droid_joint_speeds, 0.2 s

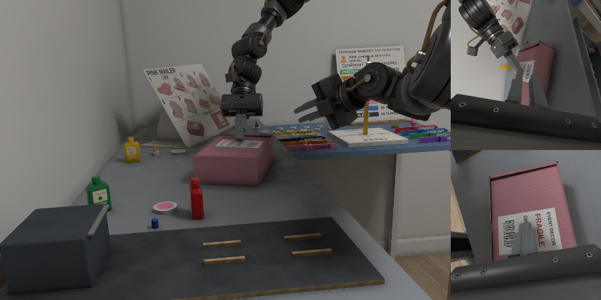R joints 63 40 -110 85 -20 8 51, 502 -171 90, 11 63 -77, 98 -17 0, 0. L joints 26 15 -106 105 49 -35 -57, 349 -98 154, 64 -68 -37, -41 11 -91, 13. Torso joints 924. Base. Camera 500 821 305, 4 -97 -25, -100 -3 -5

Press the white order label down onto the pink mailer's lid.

[-0.05, -0.02, 0.00, -0.04, 0.04, -0.01, -0.03, 1.00, -0.02, 0.14, -0.12, 0.44, 0.32, -0.12, -0.38, 0.88, -0.001, 0.000, 0.000, 0.00]
